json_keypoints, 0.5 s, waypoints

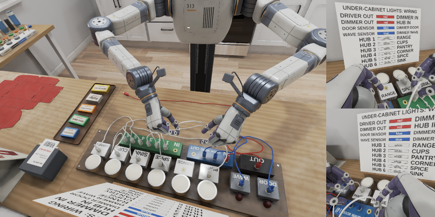R 680 -10 966, -3 68 -73, 100 -1 -5, 2, tips 11 34 124, 16 57 125, 6 45 63, -11 43 56, -22 42 51. L 687 86 964, -1 -65 -76, -100 2 -1, 13, tips 15 -27 124, 16 -67 125, 7 -43 74, -10 -41 66, -22 -39 59. Base. Camera 1011 91 1485, -61 -25 -75, -25 96 -12
{"right": {"points": [683.7, -92.2, 1053.8, 669.5, -10.3, 966.5, 691.5, -10.6, 965.4], "thumb": [10.8, 33.7, 123.9], "index": [16.3, 56.5, 125.0], "middle": [6.1, 44.9, 62.5], "ring": [-10.6, 43.0, 55.9], "little": [-22.3, 42.2, 51.0]}, "left": {"points": [688.1, 163.1, 1055.9, 670.4, 85.9, 964.3, 703.7, 85.2, 964.5], "thumb": [15.5, -26.9, 124.1], "index": [15.6, -67.1, 125.3], "middle": [6.6, -43.2, 73.5], "ring": [-9.7, -40.7, 65.7], "little": [-21.5, -39.2, 59.2]}, "base": [0.0, 0.0, 0.000]}

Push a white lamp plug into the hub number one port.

{"right": {"points": [768.4, -61.7, 1005.6, 755.2, 22.0, 920.0, 775.4, 21.6, 918.9], "thumb": [14.0, 51.5, 117.8], "index": [19.3, 39.9, 117.9], "middle": [6.1, 44.9, 63.0], "ring": [-10.3, 42.8, 55.9], "little": [-21.8, 42.2, 51.1]}, "left": {"points": [679.9, 255.9, 1042.0, 662.0, 186.3, 944.4, 695.2, 185.5, 944.5], "thumb": [15.4, -26.6, 124.2], "index": [15.5, -66.8, 125.3], "middle": [6.6, -43.2, 73.1], "ring": [-9.7, -40.7, 65.8], "little": [-21.3, -39.3, 59.0]}}
